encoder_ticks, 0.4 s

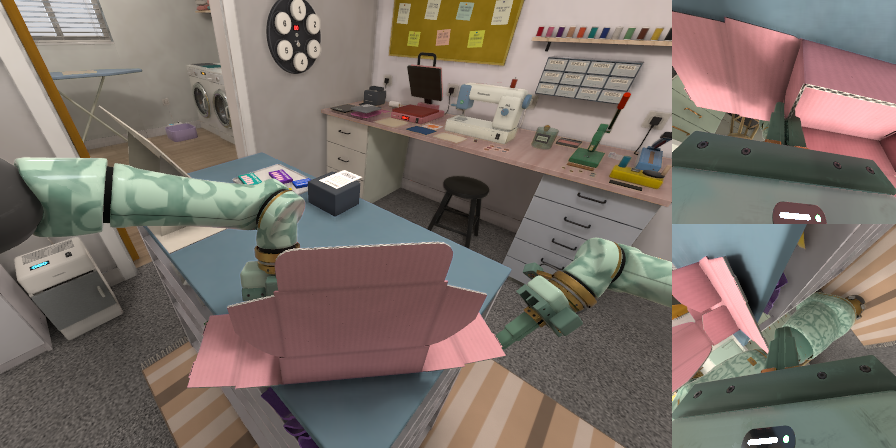R joints 87 58 -98 72 -70 94 -36, 483 -286 850, -23 70 -68, 5 -69 -72, 0. L joints 113 17 -119 83 -83 92 32, 470 103 886, -34 -4 -94, 9 -100 0, 2. Torso joints 253. Base. Head 0 35. Camera 176 23 1308, 82 -1 -57, 0 -100 2
3041,2707,934,2872,1255,3113,1636,0,3339,2240,693,2988,1104,3099,2407,2,253,0,0,2048,2048,2447

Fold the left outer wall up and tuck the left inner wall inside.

2996,2670,927,2824,1346,3119,1555,0,3329,2239,690,2981,1104,3093,2402,0,252,0,0,2048,2048,2447
